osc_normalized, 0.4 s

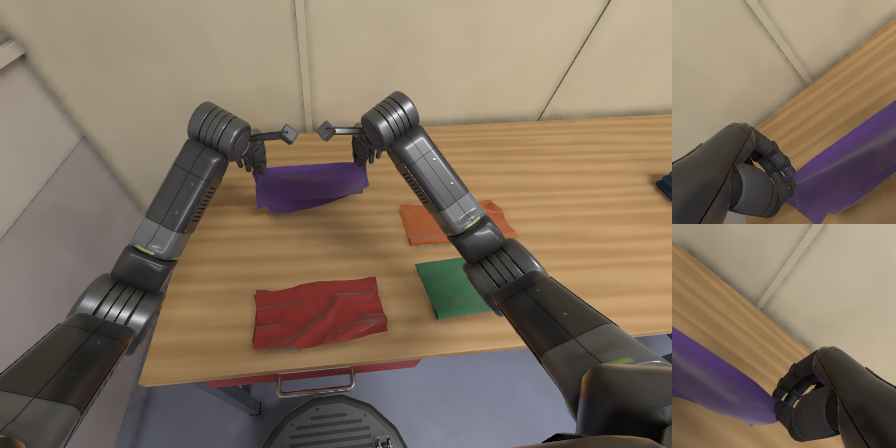R 618 -121 959, 12 0 -99, 99 0 12, 0, tips 15 46 121, 22 58 125, 4 57 125, -12 53 121, -28 54 109. L 618 113 958, 13 0 -99, -99 1 -13, 0, tips 16 -44 122, 21 -56 125, 4 -54 124, -12 -52 122, -28 -54 109. Base. Head -6 49. Camera 87 -8 1389, 63 -7 -77, -10 -99 0

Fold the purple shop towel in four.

[-0.011, 0.002, 0.023, 0.002, -0.010, -0.004, 1.00, 0.000, 0.000, 0.000, 0.000, 0.000, 0.000, 0.000, 0.000, 0.000, 0.000, 0.000, 0.000, 0.000, 0.000, 0.000, -0.019, 0.004, 0.025, 0.000, -0.009, 0.011, 1.00, 0.000, 0.000, 0.000, 0.000, 0.000, 0.000, -0.002, 0.006, -0.005, 0.000, 0.006, 0.000, 0.000, 0.000, 0.000, 0.000, 0.000, 0.000, 0.000, 0.000]
